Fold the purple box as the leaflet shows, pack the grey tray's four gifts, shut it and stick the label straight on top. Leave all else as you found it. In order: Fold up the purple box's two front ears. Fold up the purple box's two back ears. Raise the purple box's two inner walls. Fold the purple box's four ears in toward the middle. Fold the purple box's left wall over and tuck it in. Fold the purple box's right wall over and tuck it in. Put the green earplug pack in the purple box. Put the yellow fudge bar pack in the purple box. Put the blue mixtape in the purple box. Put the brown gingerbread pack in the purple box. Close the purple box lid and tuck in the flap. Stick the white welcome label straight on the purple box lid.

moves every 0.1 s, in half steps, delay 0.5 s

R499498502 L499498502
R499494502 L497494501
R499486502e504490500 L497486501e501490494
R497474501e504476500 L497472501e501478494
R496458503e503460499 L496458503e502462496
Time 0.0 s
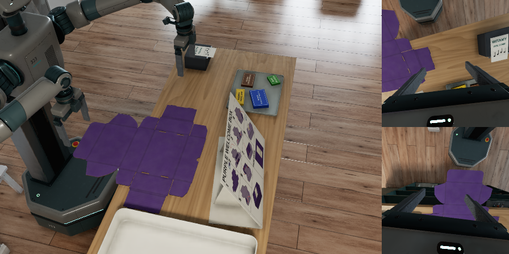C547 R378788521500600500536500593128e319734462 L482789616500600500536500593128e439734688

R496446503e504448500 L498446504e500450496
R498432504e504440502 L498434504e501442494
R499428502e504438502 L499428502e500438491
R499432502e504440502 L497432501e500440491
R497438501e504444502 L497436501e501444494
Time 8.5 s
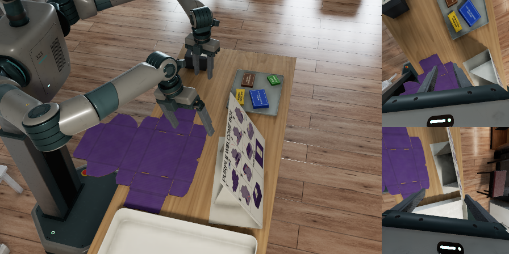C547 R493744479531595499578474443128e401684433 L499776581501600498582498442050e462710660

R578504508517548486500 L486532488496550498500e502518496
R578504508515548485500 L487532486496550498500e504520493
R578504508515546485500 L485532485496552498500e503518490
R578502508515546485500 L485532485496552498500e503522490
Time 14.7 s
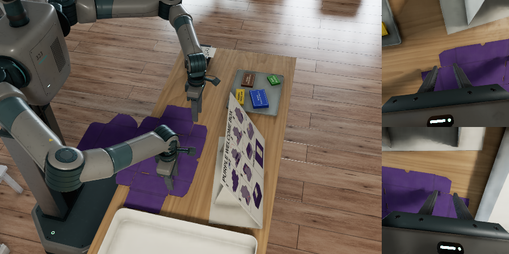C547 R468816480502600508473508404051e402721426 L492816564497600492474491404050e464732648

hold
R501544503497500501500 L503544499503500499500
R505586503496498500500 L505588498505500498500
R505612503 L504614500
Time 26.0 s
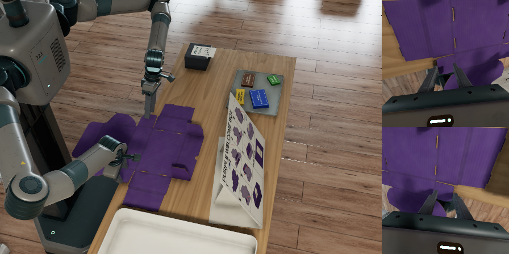C547 R417827496498593535473534410051e371731408 L439827579481594470480466408050e446743683

R512458559505500498500e541490517 L483460443
R511458563506500497500e541490517 L482458440493498501500
R512458561508500498500 L482458440493498501500
R513466564 L482464440493500501500e527498458
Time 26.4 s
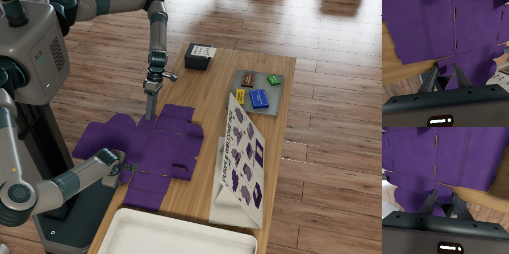C547 R418829498502591542473541413052e371733408 L439829577480590462482459411051e445745683

R515472565507502499500 L481474438493500501500
R514490567508502498500 L481488435492500502500
R515506565511502497500 L481506435489498503500
R513524559 L482524440
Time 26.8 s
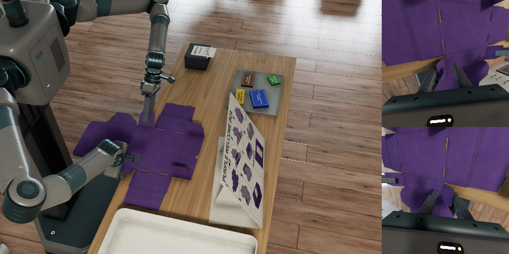C547 R420823507502590545473543414051e377732411 L436823568480589460482457412050e449745677

R509538550 L485540451
R508544541e532534529 L488544464
R504542530 L491542475
R502530517 L492528485
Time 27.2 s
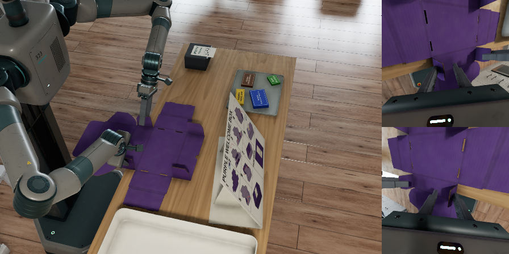C547 R423820517503588548473547416051e383734415 L434820558479588457482453413050e452747670

L495516493
L496508495
hold
hold
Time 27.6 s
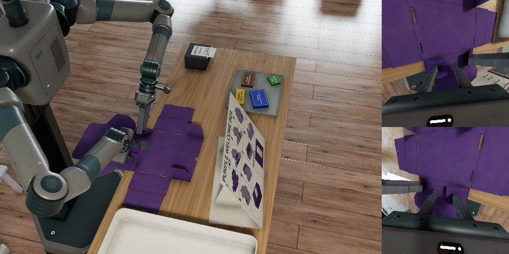C547 R425826525504586550473549417051e389740419 L432826550479586454483451415050e453753664

hold
hold
hold
hold
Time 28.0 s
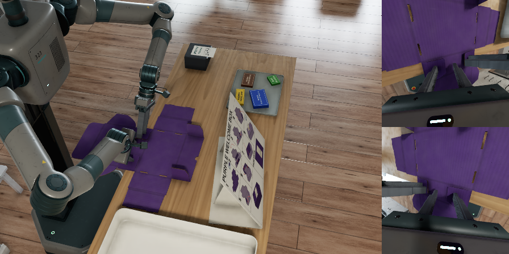C547 R425827526504587550473549417050e389740420 L432828549479587455483451414050e453754663

R496502503502500501500 L496500498
R492470485496498503500 L500470516504502500500
R488436464488498505500 L507436538513502498500
R481414435477498506500e495412479 L514412567523504494500
R473412415467496507500 L516410588534504491500
R467430398459494509500 L520430606541506491500
R467450393457494513500 L524450611544506490500
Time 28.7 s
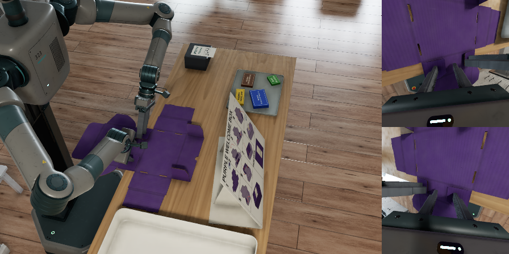C547 R425827526504587549473548417050e390740420 L432828549479587455483451414050e454753663

R475470416467496510500 L520472586533504493500
R485486451480498507500 L511486551521502495500
L502494522
hold
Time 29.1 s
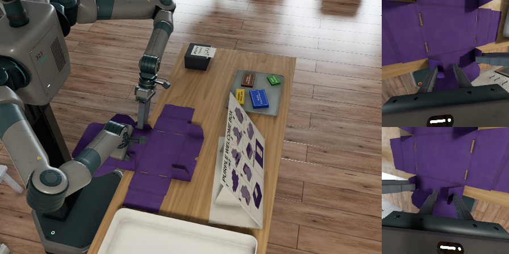C547 R423815516501593538473537411051e388726416 L434815559482593467480464409050e457741666

hold
L499498502
R512500482496500498540 L521500511502500496540e500488500
R541506449489500494540 L561506526507500492540
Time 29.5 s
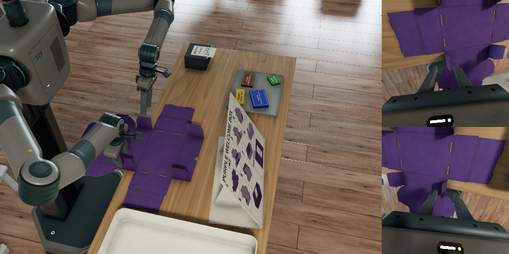C547 R419811503495597522473520406051e387720415 L437811572485597483477480405050e457734667

R569510419483500493540e498484499 L600510543509500487540
R585514401481498492511e498482499 L620514551513500484518
R589520394479498493500 L626520557514500483500
R583530393480498491500 L623530559514500483500
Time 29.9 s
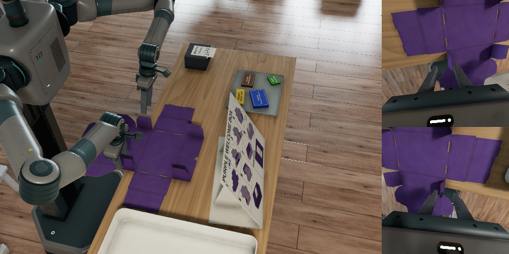C547 R419811503495598521473519406051e388720416 L437811572485598484477481404050e458734666

R561554403483500493500 L600554559512500486500
R534584425 L565584551
R510602451e501550503 L534602539
R501602473 L513602523
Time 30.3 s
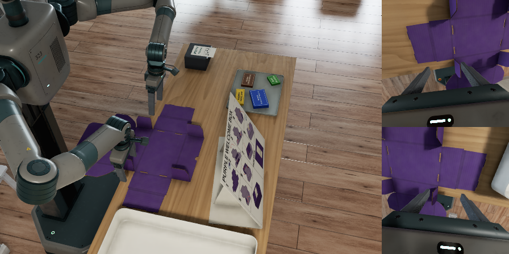C547 R430813491498599513474512404100e387717415 L453813578491599489476488404100e457730669

R500580496 L501580503
R502548517 L493548483
R503520524 L492520477
R503514524 L492514477
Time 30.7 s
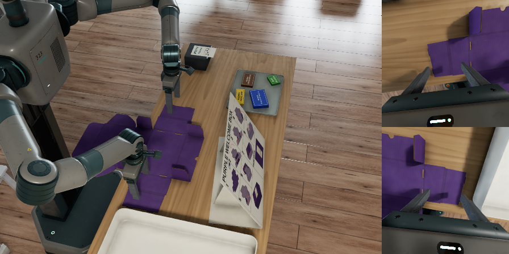C547 R440822476500600505475505403100e386722415 L468822587498600495476495403100e455734671

R503510520 L492510482
R502506517 L494506490
R500502516 L496502491
R501498514 L497500494
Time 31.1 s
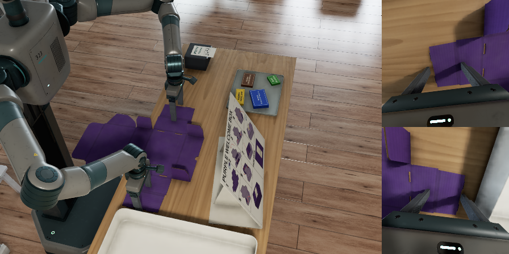C547 R440833474501600503474503403102e389727417 L469833588499600497476497403102e455739669

R501494514 L497494494
R501486514 L495488493
R500478516 L495480493
R499472515 L494472490
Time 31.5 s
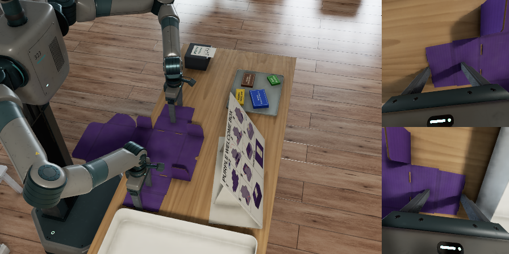C547 R440833475501600502474503403101e390727417 L469833586499600498476497403101e456739668

R498468517 L491466486
R499466518 L492464482e508480493
R501470519e509482505 L492468482
R502478517e507488504
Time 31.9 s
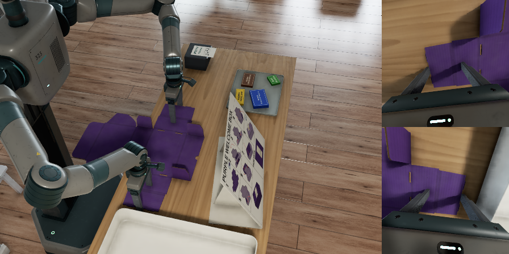C547 R441833476500600503475503403102e389727417 L469833586499600497476497403102e456739668

L494488485
hold
hold
hold
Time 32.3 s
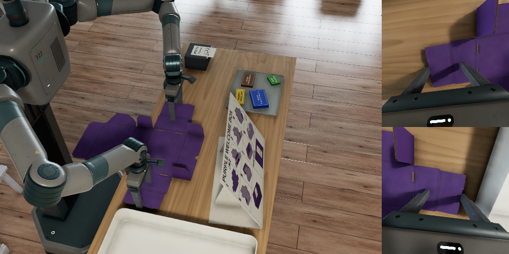C547 R440828477501600503475503403102e389724417 L468828586499600498476497403102e457736668

R504484522 L493484483
R506470535504498497500 L490468476
R509460546 L487458466
R508460548505498498500 L486460463
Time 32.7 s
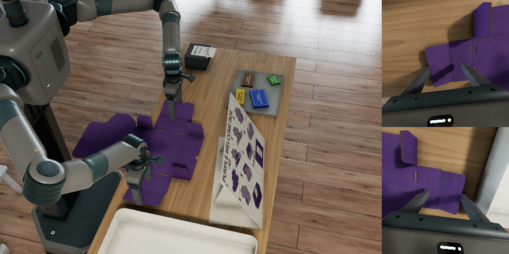C547 R441826477501600502474502403102e390723417 L468826586499600498476498403102e457735668

R505474532 L490474476
R500492509 L496492500
R492522477 L504520530
R486546458 L508544548
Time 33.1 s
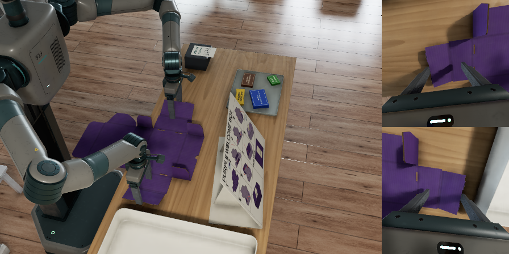C547 R441824479500600501475502403103e392721418 L468824584499600498476498403103e458733667

R484568457e471534482 L508566545
R488574468 L503574531
R495556493 L501556507
R502530513 L495530488
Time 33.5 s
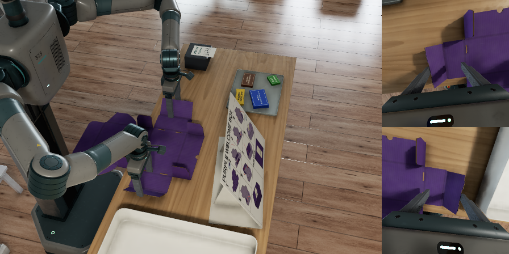C547 R442820482500600502475502403101e392720418 L467820582499600497475497403101e458733667

R505498528 L492498473
R508474536 L489474467
R509452550 L485452451
R513436568 L482436433
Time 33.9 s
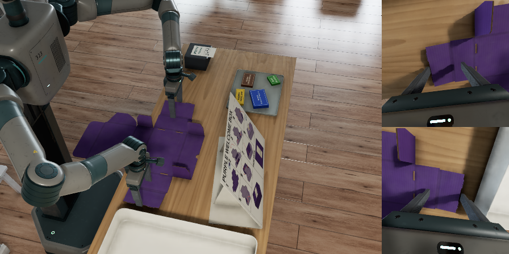C547 R440830476501600504475504403100e388726416 L469830588498600496476496403100e455738671

R518424589e551464537 L476426414
R523422605 L472422401
R524416599 L474416404e536462421
R523414605 L473414399
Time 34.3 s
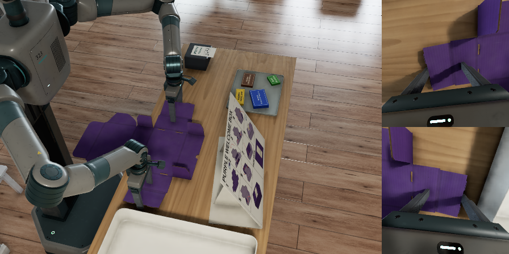C547 R441830478500600503475503403103e391725418 L468830586499600497476497403103e456737668

R521426609 L468426394
R520444606 L469442397
R519466592 L474464409
R516482572 L480482428
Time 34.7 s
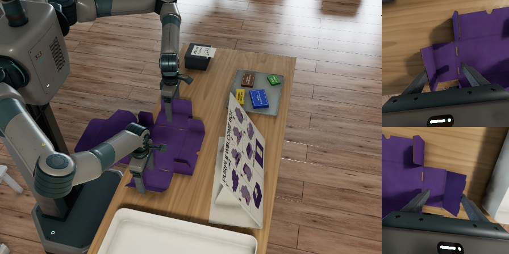C547 R444819490501600503475503403101e400719424 L465819573499600497476496403101e462733657

R511492547 L486492454
R503494520 L493494480
R494476485e489480487 L502478517
R487456457 L508456545
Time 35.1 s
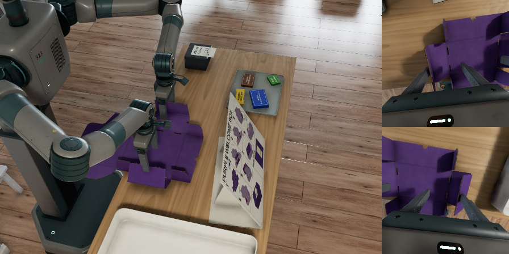C547 R448808507501600504475504403100e410714435 L461808557499600496476496403101e466728642

R483436443 L512436559
R481430447 L511430556
R488444464 L506446540
R493468480
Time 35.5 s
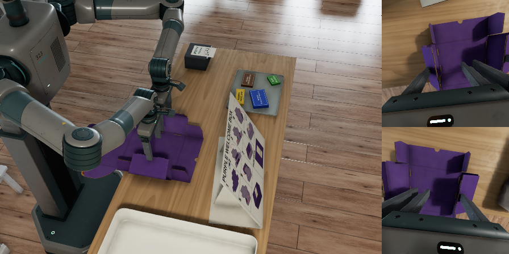C547 R450806514501600504475504403100e413714438 L459806550499600496476496403101e467728637

L500488509
hold
hold
hold
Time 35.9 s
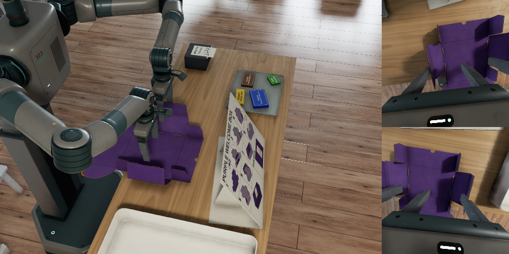C547 R448797506501600504475504403100e406707431 L461797558499600495476495403100e466722647

R496498503500500500460 L489512465505502507464
R497498501500500500460 L484528428509504514500
R498500499500500500460 L479542396511504522500e520528366
R503502495500500500460 L478550388513504523500
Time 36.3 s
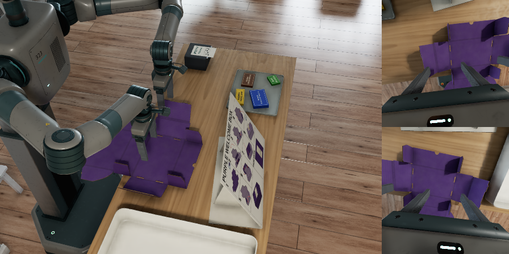C547 R448795504501600504475504403100e405706430 L462795560499600495475495403100e466721648

R518502483499502497460 L478564397511504522500
R539502471496502495477 L480580414508504518500
R555504461494502494500 L485600444
R561506458494502494500 L492614468502502505500
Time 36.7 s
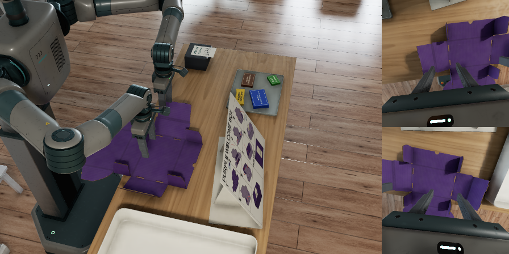C547 R447794505501600504475504403052e405706430 L460797554494600498474497403064e468723636

R566508458494504494500e506502506 L495620488
R568510459494504494500 L497614496e485564481
R569512465495504493500 L497596501
R571516470495502493500 L499574502
